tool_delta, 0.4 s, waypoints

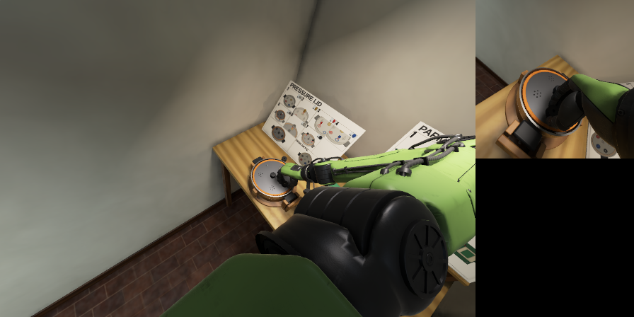R 203 702 373, 0 100 0, -68 0 73, 20, tips 15 28 124, 24 63 125, 6 62 125, -10 40 65. Base. Head -37 54. Camera 784, 0 81 58, 100 0 0

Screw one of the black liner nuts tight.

R499501501501500530484t501511497i499494498m500495498r500500495 B500500500
